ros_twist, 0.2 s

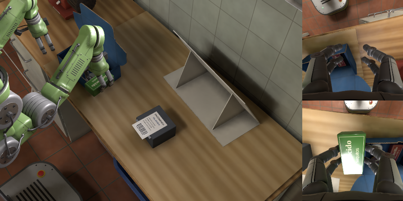R 476 -121 133, 0 1 -100, -2 100 1, 50, tips 18 -33 147, 18 32 146, -18 33 146, -18 -33 146. L 442 196 135, 10 -4 -99, 33 94 0, 50, tips 19 33 147, 18 -33 147, -18 -34 147, -18 34 146. Base. Camera -13 -926 1298, 40 42 -82, 72 -70 0

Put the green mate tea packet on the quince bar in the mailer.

right_twist: {linear: {x: 0.002, y: 0.001, z: -0.001}, angular: {x: 0.00, y: 0.00, z: 0.00}}
right_gripper: {position: 0.035}
right_thumb: {thumb_x: 0.000, thumb_y: 0.000, thumb_z: 0.000}
right_index: {index_x: 0.000, index_y: 0.000, index_z: 0.000}
right_middle: {middle_x: 0.000, middle_y: 0.000, middle_z: 0.000}
right_ring: {ring_x: 0.000, ring_y: 0.000, ring_z: 0.000}
left_twist: {linear: {x: 0.002, y: 0.001, z: -0.001}, angular: {x: 0.00, y: 0.00, z: 0.00}}
left_gripper: {position: 0.050}
left_thumb: {thumb_x: 0.000, thumb_y: 0.000, thumb_z: 0.000}
left_index: {index_x: 0.000, index_y: 0.000, index_z: 0.000}
left_middle: {middle_x: 0.000, middle_y: 0.000, middle_z: 0.000}
left_ring: {ring_x: 0.000, ring_y: 0.000, ring_z: 0.000}
cmd_vel: {linear: {x: 0.000, y: -0.002}, angular: {z: 0.00}}
